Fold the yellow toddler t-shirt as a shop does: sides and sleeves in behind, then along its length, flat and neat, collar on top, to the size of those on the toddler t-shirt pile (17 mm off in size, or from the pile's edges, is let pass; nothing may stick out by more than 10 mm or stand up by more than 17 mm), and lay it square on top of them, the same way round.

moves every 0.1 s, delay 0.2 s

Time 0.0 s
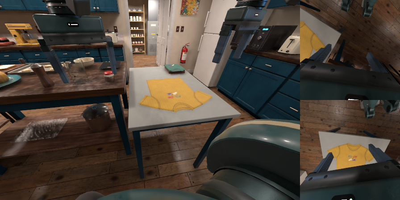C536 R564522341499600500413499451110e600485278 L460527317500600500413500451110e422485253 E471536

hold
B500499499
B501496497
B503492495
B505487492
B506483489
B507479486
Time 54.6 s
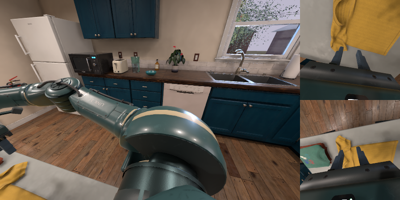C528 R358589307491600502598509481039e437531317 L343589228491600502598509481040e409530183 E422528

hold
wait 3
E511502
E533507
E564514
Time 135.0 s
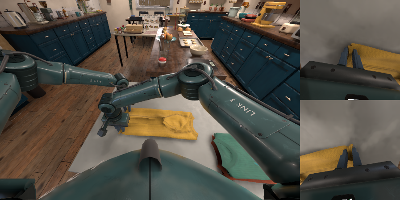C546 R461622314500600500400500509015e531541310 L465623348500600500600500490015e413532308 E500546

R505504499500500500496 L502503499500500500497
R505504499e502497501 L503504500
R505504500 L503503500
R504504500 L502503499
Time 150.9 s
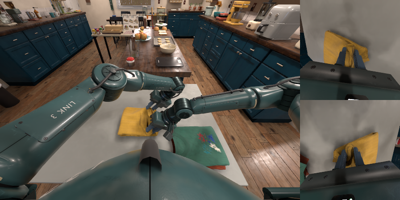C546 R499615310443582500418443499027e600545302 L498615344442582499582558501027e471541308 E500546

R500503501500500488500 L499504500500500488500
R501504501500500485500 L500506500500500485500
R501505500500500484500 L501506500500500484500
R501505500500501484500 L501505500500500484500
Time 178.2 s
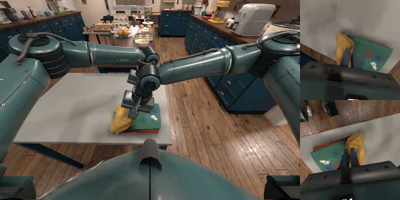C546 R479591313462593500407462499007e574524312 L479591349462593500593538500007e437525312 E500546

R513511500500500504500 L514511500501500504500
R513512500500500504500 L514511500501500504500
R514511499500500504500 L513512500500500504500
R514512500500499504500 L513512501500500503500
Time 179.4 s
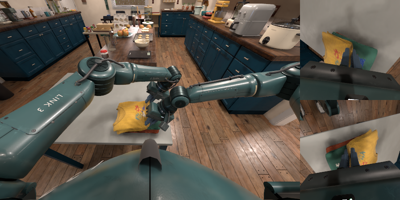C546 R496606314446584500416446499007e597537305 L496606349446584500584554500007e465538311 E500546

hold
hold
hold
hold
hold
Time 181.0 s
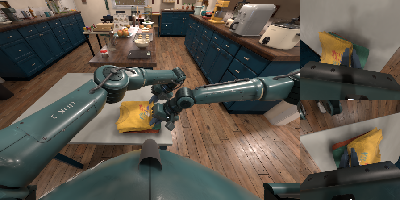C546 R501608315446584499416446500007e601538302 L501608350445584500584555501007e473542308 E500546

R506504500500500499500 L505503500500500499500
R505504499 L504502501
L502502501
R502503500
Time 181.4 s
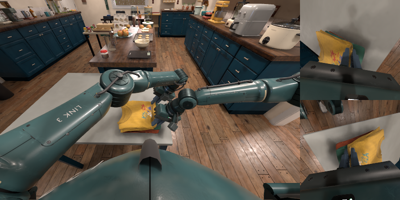C546 R504610315446584500416446500007e603539301 L504610350447585500585553501008e477544306 E500546

hold
hold
R502502500500500497507 L501500500500500498500
R503502500500500494510 L502500500500500496505
R503501500500500492505 L502500501500500493500
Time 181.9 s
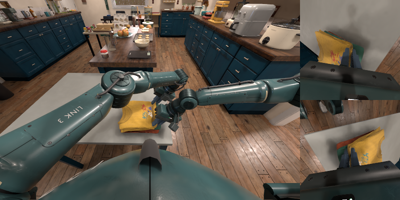C546 R505610315446584500416446500007e604539300 L505610351447585499585553501008e477544306 E500546

R503499500500500491505 L502499501500500491510
R502498501500500491500 L502498500500500491500
R503498501500500490513 L503498500500500490505
R504498501500500489500e483485509 L503499500500500489500
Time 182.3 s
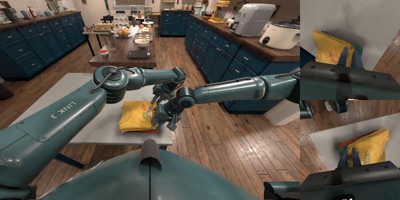C546 R506610315455589500411455500014e600536302 L505610351455589500589545501021e471542308 E500546

R504498500500500487505 L503499500500500487505
R503498500500500487500 L504499500500500487500
R504498500500500487504 L505498500500500487505
R508498500500500486500 L508498500500500486500
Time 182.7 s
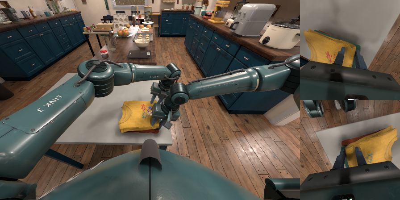C546 R507609315470596499404470499032e593530306 L507609351470595500595530501031e461539311 E500546

R510498501501501486504 L510499500500500486504
R513499500500500488500 L513500500499500488500
R516499500500500490500 L516500500499500490500
R517500500500500494500 L517499500500500494500
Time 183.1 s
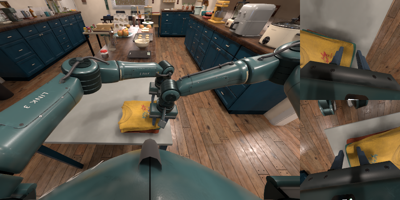C546 R510608315490600500400490499040e585526309 L510608351490600501600510501040e452539313 E500546

R515500500 L515499499
R514498500 L515499499
R513496500 L513498500
R510493500e510491494 L510493500
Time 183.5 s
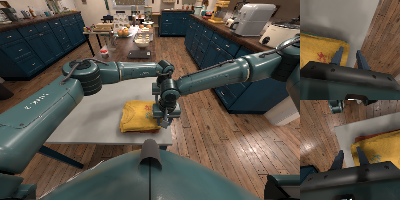C546 R517608315500600500400500499040e586524309 L517608351500600500600500501040e453540313 E500546

R506489500e506490495 L506488500
R502486500 L502486500
R500486499 L500486500
R498486500 L498486500
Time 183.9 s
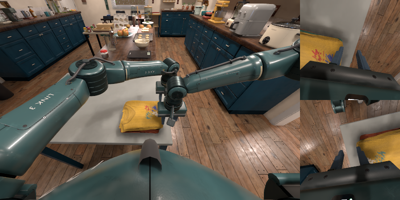C546 R521605315500600500400500499040e590521306 L521605351500600500600500501040e458539312 E500546

R496486500 L496486500
R495486501 L495486501
R495486500 L495486501
R495487500 L495487500
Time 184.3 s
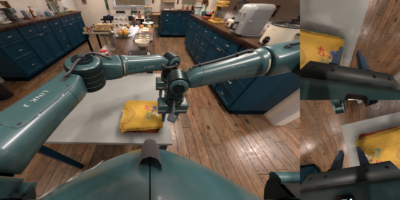C546 R521599315500600500400500499040e591518305 L521599351500600500600500501040e456536312 E500546

R495488500 L495487500
R496490500 L496489500
R497492500 L497493500
L498497500
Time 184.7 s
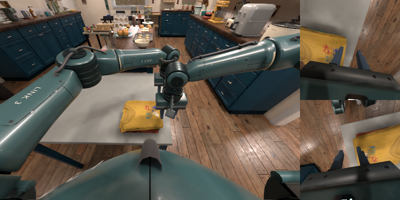C546 R519593315500600500400500499040e589516305 L519593351500600500600500501040e454532313 E500546

R499499500 L499499500
hold
hold
R493501497 L493500502
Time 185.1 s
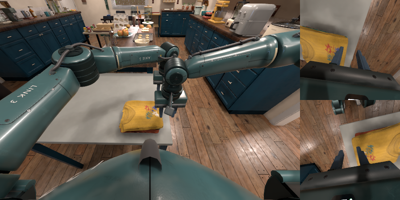C546 R518591315500600500400500499040e589515305 L517591351500600500600500501040e453531313 E500546

R484501494 L484501505500500500497
R473502490e474496509 L473502508
R466503487500500500497 L467503510e473497501
R464504486 L464504510
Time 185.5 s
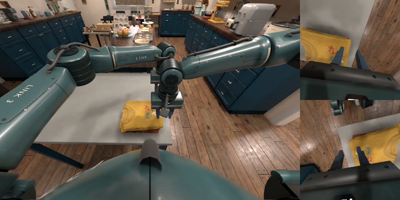C546 R513591313500600500400500499040e586515306 L513591352500600500600500501037e450531313 E500546

R464505486500500500497 L464505510
R464506487 L464507510
R463508488500500501500 L464508510
R464510489 L464510509
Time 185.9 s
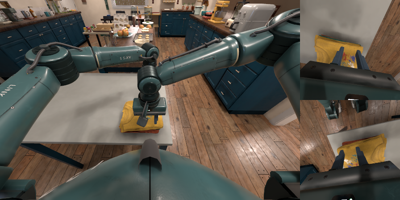C546 R500593308501600500400501499036e570514310 L499593356500600500600500501037e438531313 E500546

R465512490e463507502 L465513508
R466516491e463508500 L466516508
R468520492 L469520507
R475526495 L475526505
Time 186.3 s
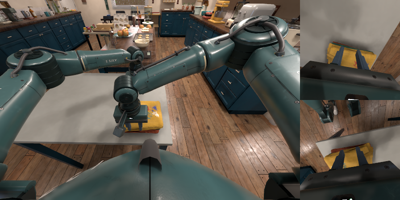C546 R482598302500600500400500499036e554517312 L482598360500600500600500501037e426533311 E500546

R483531498 L483530502
R491528500 L491527500
R497520502 L496520498
R499510501 L498510499
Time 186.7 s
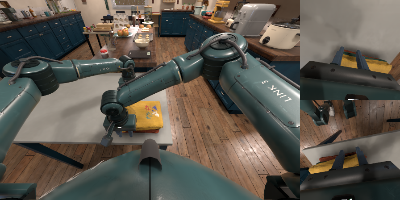C546 R472610300500600499400500499036e541524312 L472609362500600500600500501037e420538310 E500546

L500504500
R500500500
hold
L500499500
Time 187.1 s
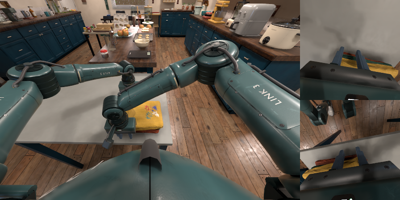C546 R472613300500600499400500499036e539528312 L471613361500600500600500501037e420541310 E500546

R500500501 L500499499
R500501502 L500500497
R499501503 L500500496
R499501504 L500500496
R499501504 L500500495
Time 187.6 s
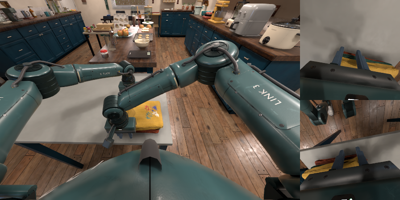C546 R472614301500600500400500499036e540528312 L472613361500600500600500501037e419541310 E500546

R500501505 L500501495
R500501506 L500501496
R500500506 L500500497
R500500505 L500500497500500500497
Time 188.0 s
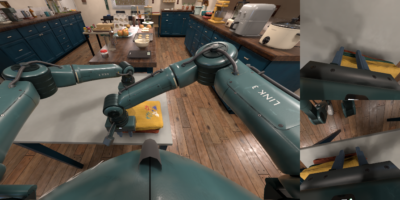C546 R471614303500600500400500499036e540529312 L471613359500600500600500501037e418541309 E500546

R500500505 L500500497
R500500505 L500500497
R500500505 L500500497
R500500505501500500500
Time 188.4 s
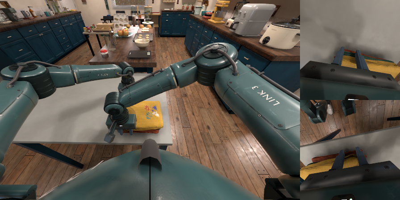C546 R471614305500600499400500499036e540530312 L472613358500600501600500501034e417541309 E500546

R500500505
L500502498
hold
hold
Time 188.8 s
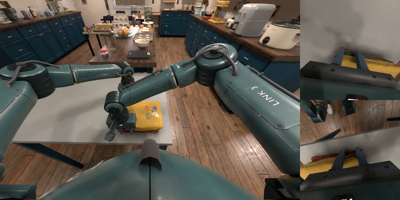C546 R471614306500600499400500499036e540530313 L471613357500600501600500501034e416540309 E500546

hold
L500502498
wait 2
R500499498 L500502502
R500498493e498494499 L500500505
R501495490e499492499 L502494509
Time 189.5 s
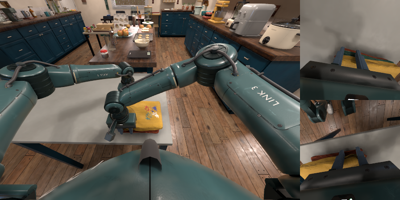C546 R471614306500600499400500499036e540530312 L471613357500600501600500501034e416540309 E500546

R503490490e501490499 L503488511
R505484493 L505484508
R507480497 L506482504
R508479499 L506481503
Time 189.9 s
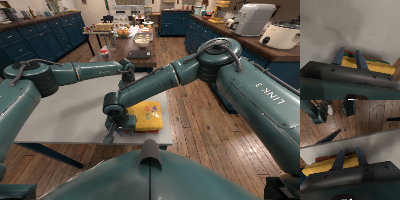C546 R472611302500600500400500499036e540527312 L472610361500600500600500501034e419540309 E500546

R507479500 L507480501
R507479503 L507481498
R507479505500500500496 L507481496500500500497
R507481508 L507482494
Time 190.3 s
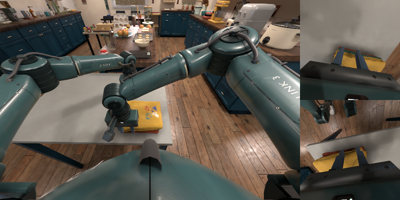C546 R475602302500600500400500499036e545521312 L475602362500600500600500501034e421536310 E500546

R507482511499501500495 L507482493
R507483513 L506482491
R506484514500500500500 L506483491
R505487512 L505487492
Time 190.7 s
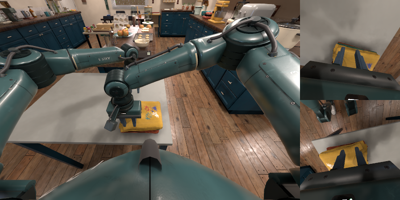C546 R479593306500600500400500500031e550518312 L478594359500600500600500501031e421532310 E500546

R503491508 L503491494
R501496504 L502495497
hold
hold
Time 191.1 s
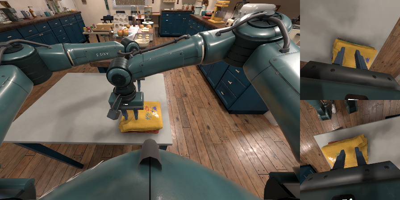C546 R480588311499600500400499499031e553516312 L480588356500600500600500501031e421529310 E500546

hold
R506499499e504495499 L498501498500496500500
R512498499 L495501497500492500503
R518496498 L493501496500487500500
R522496498 L491502495500483500500
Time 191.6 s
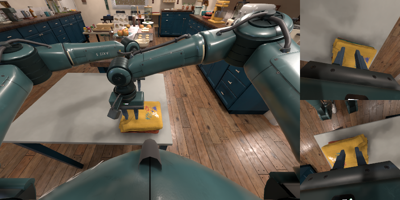C546 R481588311500600500400500499031e554515311 L480588355500600500600500503031e420529309 E500546

R523496498 L491502494500481500500e490496496
R523496498 L491502493500481500505e490497496
R522496499 L491503492500481500500e490498496
R521497499 L492504493500481500503
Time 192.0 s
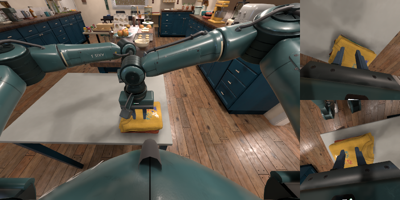C546 R490587310499600500400499499031e563513311 L476589353500600500596500526034e416528308 E500546

R520498499 L492504493500481500500
R519498499 L492504492500482500500
R517498500 L492504491500482500500
R516499500500500499500 L493504491500481500504
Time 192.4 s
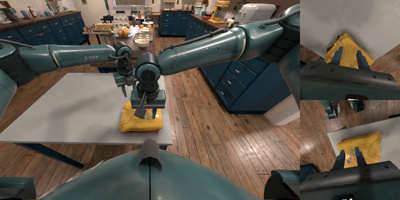C546 R498585310499600500400499499031e572512309 L473590350500600500587500550042e412527306 E500546

R515500500 L494505491500481500500
R513500501 L494505491500481499500
R513500501e512497495 L493506491500481500500
R513500502 L494507490499482500505
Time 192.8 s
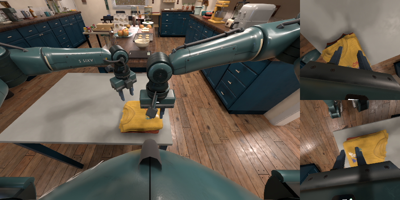C546 R506585310500600500400500499031e579512308 L470593346500600500567500574046e408528304 E500546

R512499503 L494508489500482500500
R511500503 L494508489500481500500
R510500503 L495508488500481500500
R510500504 L495509488500481500503
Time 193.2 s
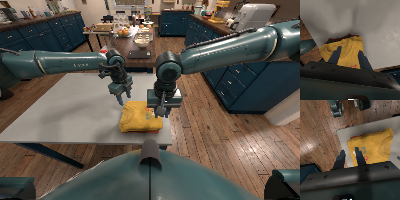C546 R511585310500600500400500499031e584511306 L467595342500600500547500588051e404528302 E500546

R509500504 L495510487500481500500e494500496
R508500504 L495510487499482500500
R505500504 L497508490500486500500
R503500503 L498506493500490500500
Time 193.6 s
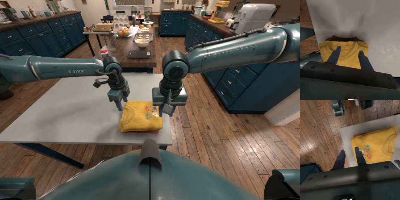C546 R516585312500600500400500499031e589512304 L465600336500600500516500599054e401529300 E500546

R502500502 L499503496500494500500
hold
R500500500
hold
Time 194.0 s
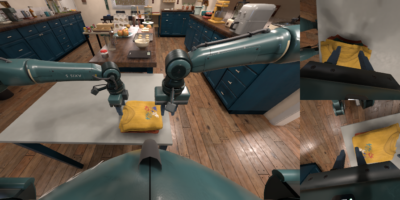C546 R518585313500600500400500499031e590512303 L464602333500600500499500600054e399530299 E500546

L500500500
L500502499
L499504497500500500497
L499507495
L499509494
L499510495
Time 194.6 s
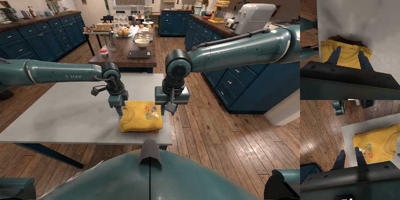C546 R518585313500600500400500499031e590512303 L463603332500600500499500600051e399530299 E500546

L499510497
L500511499
L500511500
L500509500
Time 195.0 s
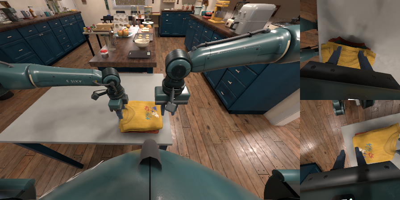C546 R518585314500600500400500499031e590512303 L463606331500600500499500600051e398532299 E500546

L500506500
L500503500500500500497
L500502500500500500508
L500501500
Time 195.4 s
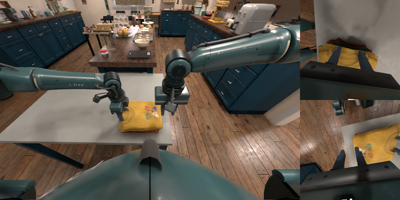C546 R518585314500600500400500499031e590512303 L463611330500600500499500600051e399534299 E500546

hold
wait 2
L500501500500501500496
L500501501
hold
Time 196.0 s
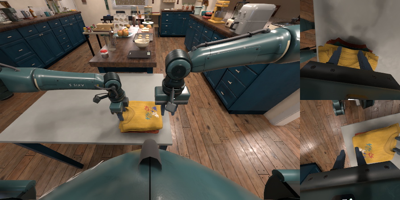C546 R518585314500600500400500499031e590512304 L463611330500600500499500600049e399534299 E500546

hold
L500500500500499500497
L500500501
hold
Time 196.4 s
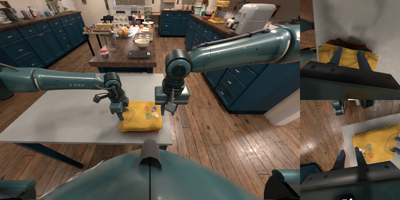C546 R518585314500600500400500499031e590512304 L463611331500600500500500600043e399534299 E500546

hold
L500501500500500500496
L500501501
hold
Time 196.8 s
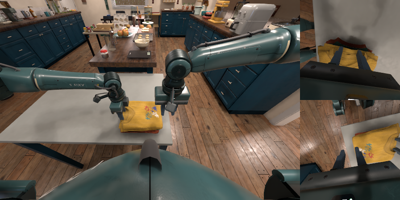C546 R518585314500600500400500499031e590512304 L463611331500600500499500600039e399534299 E500546

hold
L500500500500500500496
hold
L500500501
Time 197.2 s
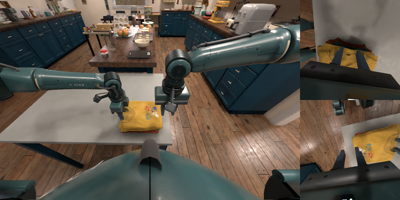C546 R518585314500600500400500499031e590512304 L463611331500600500499500600035e399534299 E500546

hold
hold
L500501500500500500497
hold
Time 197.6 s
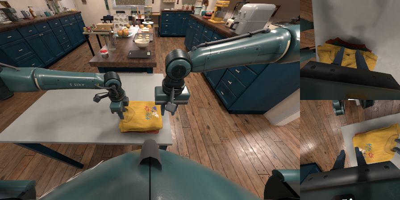C546 R518585314500600500400500499031e590512304 L463611331500600500499500600035e399534299 E500546

L500500501
hold
hold
L500501500500500500496
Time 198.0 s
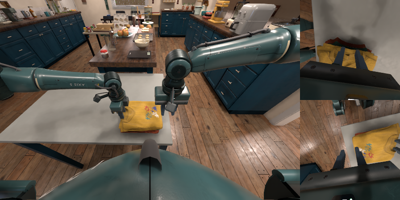C546 R518585314500600500400500499031e590512304 L463611332500600500499500600032e399534299 E500546

hold
L500500500
hold
hold
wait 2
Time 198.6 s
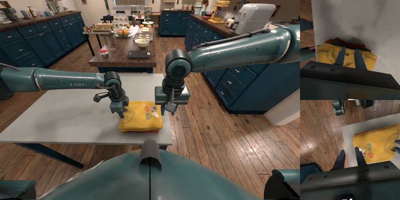C546 R518585314500600500400500499031e590512303 L463611332500600500499500600028e399534299 E500546

hold
L500501500500500500503
hold
L500500499500500500507
L500500499
L499500499500500500505
L500501498
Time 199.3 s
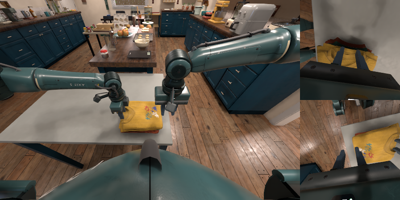C546 R518585314500600500400500499031e590512303 L463611331500600500499500600035e399534299 E500546

L500501498500500500505
hold
hold
L500500500
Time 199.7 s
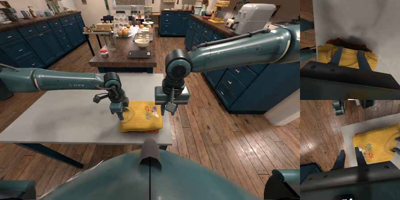C546 R518585314500600500400500499031e590512304 L463611331500600500499500600045e399534299 E500546

L500500500500500500505
hold
L500500500
hold
L499498500
L499495501
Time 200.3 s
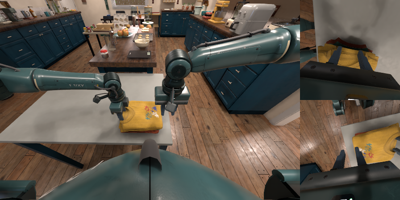C546 R518585314500600500400500499031e590512304 L463611330500600500499500600050e398534299 E500546

L498494502499500500497
L497495502
L497500502500500500500
L498505501
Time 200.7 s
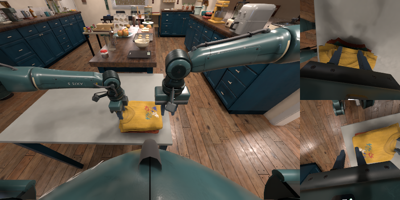C546 R518585314500600500400500499031e590512303 L463609331500600500499500600047e398534299 E500546

L499508500
L500506500
L501504500
hold
